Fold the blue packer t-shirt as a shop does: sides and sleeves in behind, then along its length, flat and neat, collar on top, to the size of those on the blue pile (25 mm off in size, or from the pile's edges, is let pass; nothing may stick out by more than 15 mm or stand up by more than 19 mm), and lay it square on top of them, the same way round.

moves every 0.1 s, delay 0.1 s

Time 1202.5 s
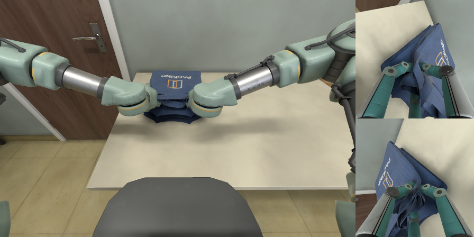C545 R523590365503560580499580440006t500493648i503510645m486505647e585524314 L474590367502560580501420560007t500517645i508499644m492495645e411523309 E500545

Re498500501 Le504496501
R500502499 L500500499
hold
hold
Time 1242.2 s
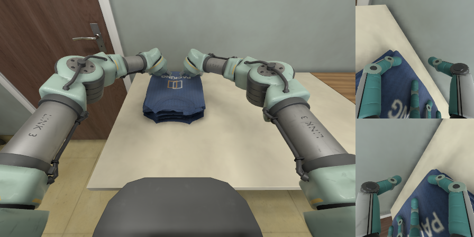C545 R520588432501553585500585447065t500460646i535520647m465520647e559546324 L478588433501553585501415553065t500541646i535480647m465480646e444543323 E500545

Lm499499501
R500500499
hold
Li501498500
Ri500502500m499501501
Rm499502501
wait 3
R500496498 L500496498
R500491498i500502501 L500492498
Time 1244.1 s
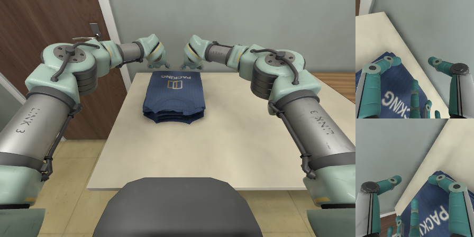C545 R520577430501556583500583444065t500460646i535521646m465520646e560539322 L478577431501556583500417556066t500541646i536479647m465480647e443536321 E500545

R503484483494500500500 L497484482494500500500
R503484480494500500500 L496485479494500500500
R504485477494500500500e509482495 L496485476494500500500e490481494
R505486476494500500500 L496487474494500500500
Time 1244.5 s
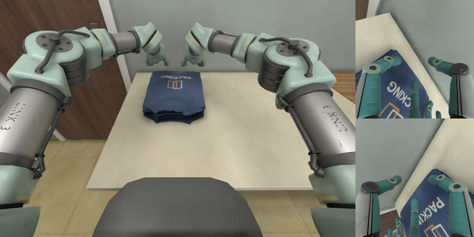C545 R521572425501562578500578438065t500460646i535521646m465520647e562533321 L477572426501562578500422562065t500541646i536479647m465480647e440530319 E500545

R505487473494500500500 L495488472494500500500
R505489471494500500500 L495489470494500500500
R505490469494500500500 L494490467494500500500
R506491467494500500500 L494491465494500500500
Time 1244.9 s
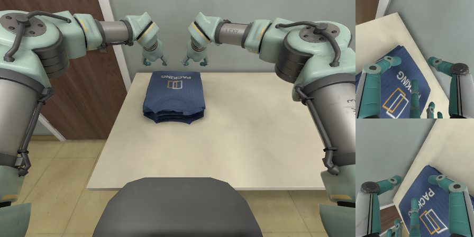C545 R523568416501568574500574432065t500460646i535521646m465520647e568525318 L476568417501568574500426568065t500541646i536479647m465480647e434522316 E500545

R506492465494500500500 L493493463494500500500
R507493464494500500500 L493494463494500500500
R506495467494500500500 L493495465494500500500
R506497470495500500500 L494496469495500500500
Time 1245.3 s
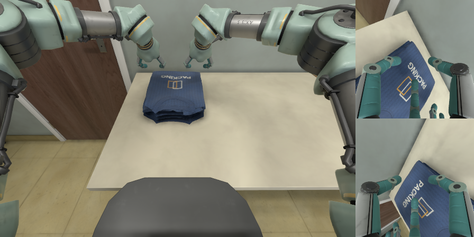C545 R525565404501573569500569427065t500460646i535521646m465520647e576519315 L474566404501573569500431573065t500541646i536479647m465480647e426515311 E500545

R504498477496500500500 L495498475496500500500
R503499482 L497499481
R502498489 L498499488
hold
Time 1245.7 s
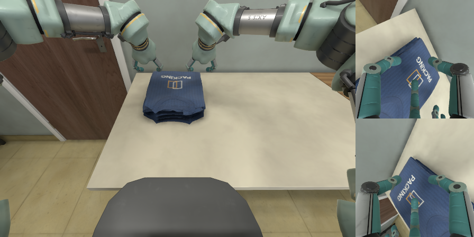C545 R526565395501576565500565424065t500460646i535521646m465520647e581516312 L472565395501576565500435576065t500541646i536479647m465480647e421511308 E500545

hold
hold
R499499502 L501499502
R498499506501500500500 L503499506501500500500
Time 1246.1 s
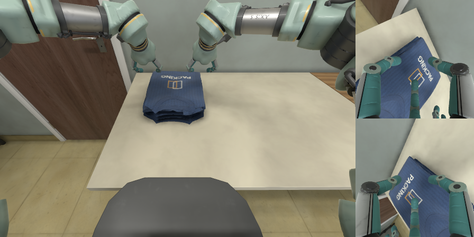C545 R527565394501576565500565424065t500460646i535521646m465520647e581516312 L471565394501576565500435576065t500541646i536479647m465480647e420511307 E500545

R496500510502500501500 L504500510502500500500
R495501513503500501500 L505500513503500500500
R495502516504500500500 L506502516504500500500
R494503519505500500500 L507503519505500500500
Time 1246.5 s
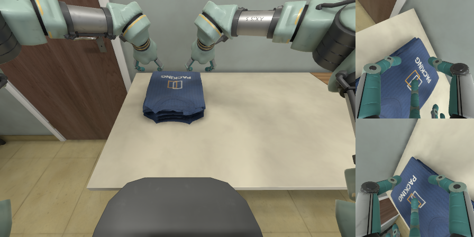C545 R525565399501574567499567426065t500460646i535521646m465520647e578518314 L473566399501574567500433574065t500541646i536479647m465480647e423513309 E500545

R493505521505500500500 L508505521505500500500
R493507521506500500500 L508507522506500500500
R494509521506500500500 L507509521506500500500
R494512519506500500500 L507511518506500500500
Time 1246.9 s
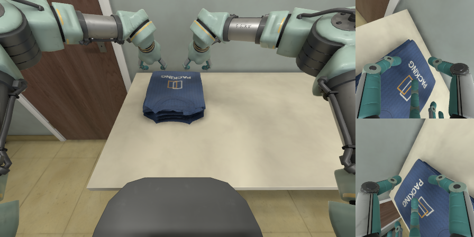C545 R523568406501571571499571429065t500460646i535521646m465520647e575521316 L476568406501571571500429571065t500541646i536479647m465480647e427516312 E500545

R494513516506500500500 L506512516506500500500
R495514513507500500500 L505514513507500500500
R496515510507500500500 L504515511507500500500e508515507
R497516508506500500500 L503516508506500500500
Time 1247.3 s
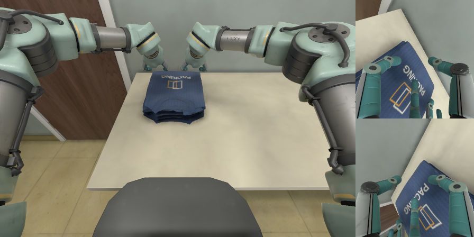C545 R521573412501565576499576435065t500460646i535521646m465520647e571526318 L478573412501565576500424565065t500541646i536479647m465480647e430521315 E500545

R498517505506499500500 L503516505506500500500
R499517502505500500500 L502517502505500500500
R500518500 L501518500
R500519499 L500518499502500500500
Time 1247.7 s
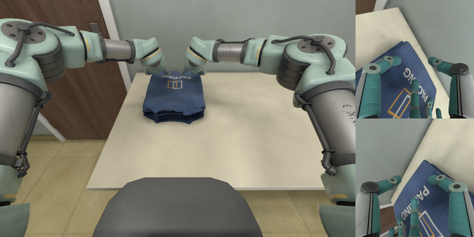C545 R520579415501560580499580440065t500460646i535521646m465520647e571532320 L478579414501560580500420560065t500541646i536479647m465480647e431525317 E500545

R500518498 L500518498
R500517498 L500516498
R501512499 L500513498
R501509499e497508502 L499510498
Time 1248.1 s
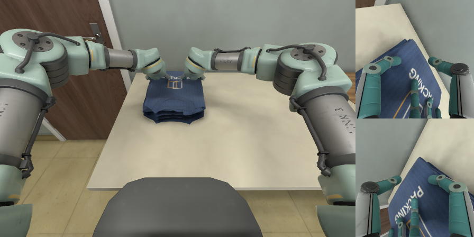C545 R520586415501559580499580441065t500460646i535521646m465520647e571536321 L478585414501559581501419559065t500541646i536480647m465480647e431530318 E500545

Re497504501 L500505499
Ri500500501 L500501499
R500497499 L500497499
R500494499m500501500 L500493499m500499499
